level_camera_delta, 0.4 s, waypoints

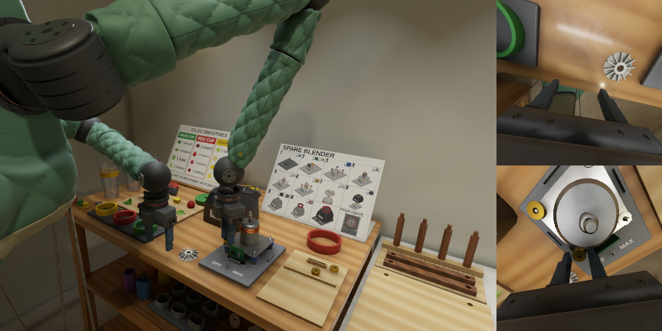R -46 456 772, 0 100 0, 50 0 -87, 31. L -252 476 766, 0 100 0, 84 -1 -54, 74. Base. Camera 524, 1 28 96, 100 -3 0

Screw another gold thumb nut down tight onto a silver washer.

R498500501500404499500 L499500501500500500500 B500500500
